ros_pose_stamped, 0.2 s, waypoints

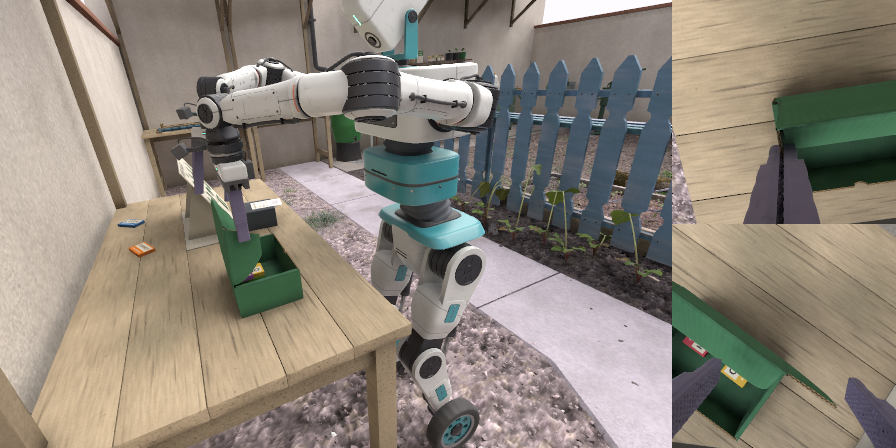R 576 -117 247, 22 11 -97, 47 -88 0, 128. L 546 104 205, 1 0 -100, 0 -100 0, 2. Base. Camera 615 808 510, -35 -85 -40, -91 41 -8
right_pose: {position: {x: 0.5763, y: -0.1165, z: 0.2474}, orientation: {x: -0.963, y: -0.241, z: -0.119, w: 0.030}}
right_gripper: {position: 0.1276}
left_pose: {position: {x: 0.5456, y: 0.1039, z: 0.2047}, orientation: {x: -1.000, y: 0.000, z: -0.004, w: 0.001}}
left_gripper: {position: 0.0020}
base: {forward: 0.0000, left: 0.0000, turn_left: 0.000}

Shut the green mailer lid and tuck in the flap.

right_pose: {position: {x: 0.5758, y: -0.1174, z: 0.2144}, orientation: {x: -0.963, y: -0.240, z: -0.119, w: 0.030}}
left_pose: {position: {x: 0.5456, y: 0.1045, z: 0.2027}, orientation: {x: -1.000, y: -0.001, z: 0.001, w: 0.001}}
left_gripper: {position: 0.0000}
